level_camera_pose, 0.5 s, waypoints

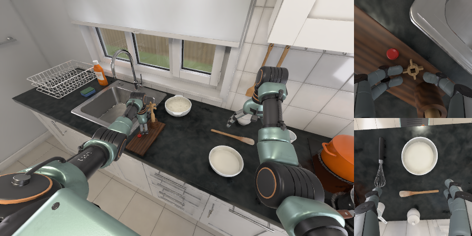R 298 467 423, 0 100 0, -90 0 43, 126, tips 0 -75 146, 12 74 147, -12 74 147. L -198 685 609, 0 100 0, -17 0 99, 37, tips 0 27 129, 12 -27 131, -12 -27 131. Base. Head 26 44. Camera 712, 0 69 72, 100 0 0
R574617356500600500410500543126t500500500i500500500m500500500 L451671402500600500483500599037t500500500i500500500m500500500 B500500500 E500500

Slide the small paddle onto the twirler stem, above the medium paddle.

L451675402500600500483500599025t500495500i500509500m500510500
